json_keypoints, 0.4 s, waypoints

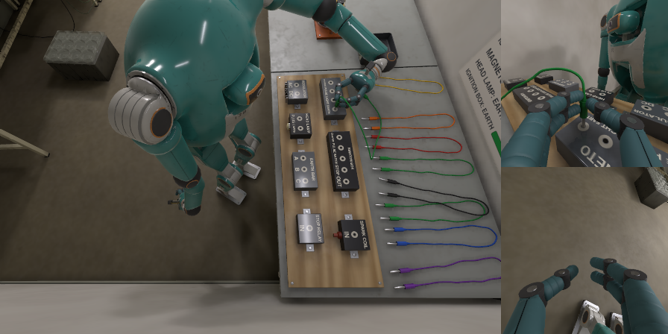R -128 -315 360, -67 7 -74, -38 82 43, 17, tips 0 -18 145, 12 16 146, -12 16 146. L 385 220 874, -34 -94 -4, -94 34 -5, 4, tips 0 10 145, 12 -10 146, -12 -13 147. Base. Camera 404 -368 1580, -22 29 -93, 87 50 -5
{"right": {"points": [-48.1, -324.0, 448.8, -121.1, -330.1, 352.0, -135.1, -300.0, 367.6], "thumb": [0.0, -17.6, 145.4], "index": [11.5, 16.2, 146.5], "middle": [-11.5, 16.2, 146.5]}, "left": {"points": [426.1, 332.5, 878.0, 373.9, 223.9, 873.0, 396.7, 215.6, 874.3], "thumb": [0.0, 10.3, 144.7], "index": [11.5, -9.7, 146.2], "middle": [-11.5, -12.6, 146.7]}, "base": [0.0, 0.0, 0.000]}

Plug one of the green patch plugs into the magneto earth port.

{"right": {"points": [-48.1, -323.9, 448.8, -121.1, -330.1, 352.0, -135.1, -299.9, 367.6], "thumb": [0.0, -17.5, 145.4], "index": [11.5, 16.0, 147.0], "middle": [-11.5, 16.0, 147.0]}, "left": {"points": [425.0, 332.1, 871.5, 374.8, 222.9, 864.6, 393.5, 216.0, 865.7], "thumb": [0.0, -2.7, 138.6], "index": [11.5, 0.1, 142.1], "middle": [-11.5, -1.4, 142.4]}, "base": [0.1, -0.1, 0.000]}
